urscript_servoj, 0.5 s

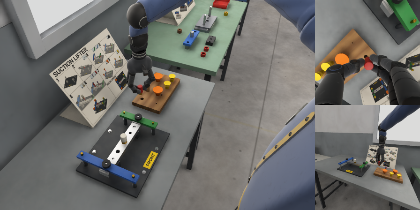R joints 107 32 -120 102 -66 8 103, 773 -171 109, 1 0 -100, 55 83 1, 12, tips 0 -18 176, 15 15 177, -15 17 178. Torso joints 755. Base. Camera 180 466 856, 43 -56 -71, -79 -61 0
servoj([1.8616, 0.5520, -2.1017, 1.7888, -1.1503, 0.1441, 1.7893])
rq_move(235)
set_thumb([0.000, -0.018, 0.176])
set_index([0.015, 0.015, 0.177])
set_middle([-0.015, 0.017, 0.178])
set_torso([0.755])
set_base([0.000, 0.000, 0.0000])

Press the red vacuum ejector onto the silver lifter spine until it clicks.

servoj([1.8938, 0.4417, -2.0127, 1.8924, -1.1857, 0.1634, 2.0194])
rq_move(255)
set_thumb([0.000, -0.008, 0.173])
set_index([0.015, 0.010, 0.176])
set_middle([-0.015, 0.008, 0.175])
set_base([0.000, 0.000, -0.0003])
